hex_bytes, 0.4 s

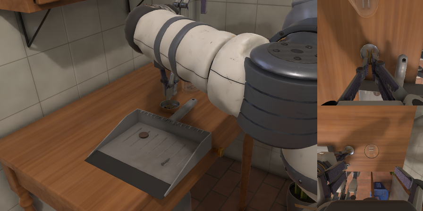R 95 221 975, 0 100 0, 60 0 80, 120. L 7 409 847, -2 99 13, 80 10 -59, 7. Camera 479, -3 47 88, 100 6 0

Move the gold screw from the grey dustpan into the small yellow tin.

8007FF80080080080000086C7D68448137FB802F19
